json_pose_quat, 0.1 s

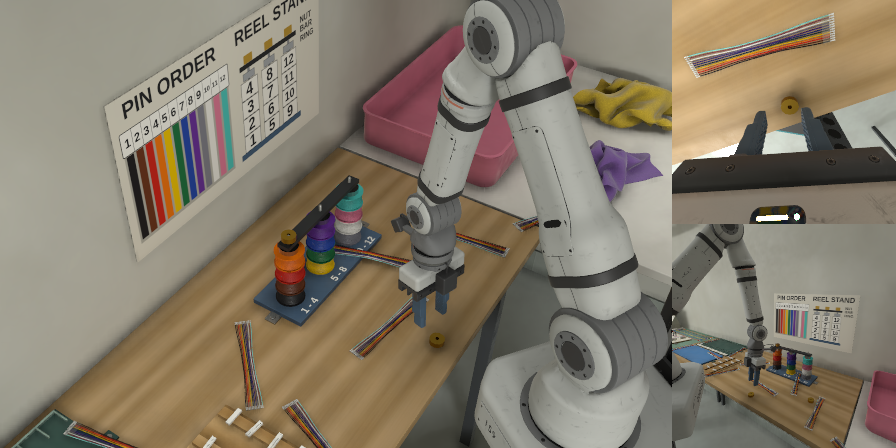R 124 -323 853, -3 10 -99, -95 -31 -1, 40. Base. Camera 627 495 1896, -27 -70 -66, -93 36 1
{"arm": {"position": [0.124, -0.323, 0.853], "rotation": [0.034, -0.807, 0.588, 0.041], "gripper": 0.040}, "base": [0.000, 0.000, 0.000]}

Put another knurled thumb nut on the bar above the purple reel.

{"arm": {"position": [0.113, -0.313, 0.837], "rotation": [0.029, -0.855, 0.516, 0.048]}}
